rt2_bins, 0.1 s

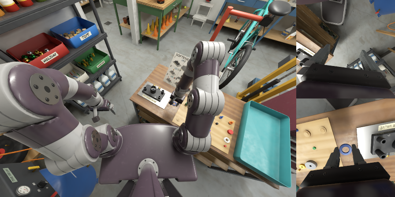R 357 -226 128, -1 -1 -100, 57 82 -1, 39. L 235 247 281, 0 0 -100, 0 100 0, 94. Base. Camera 7 -2 858, 48 -1 -88, -3 -100 0

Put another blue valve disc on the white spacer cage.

0 144 143 130 128 128 128 159 128 128 128 128 128 128 0 128 128 128
